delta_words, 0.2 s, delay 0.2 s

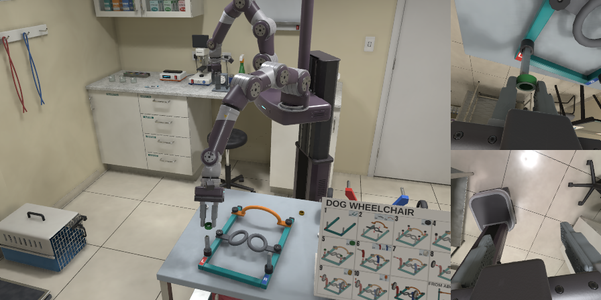R -65 563 1969, 0 100 0, -22 0 97, 94. L -76 761 988, -6 87 -49, 99 -1 -14, 27. Base. Camera 898, -1 44 90, 100 2 0

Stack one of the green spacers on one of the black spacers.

R right 0 L left 6 down 15 near 22 tipleft 1 close 10 B500500500
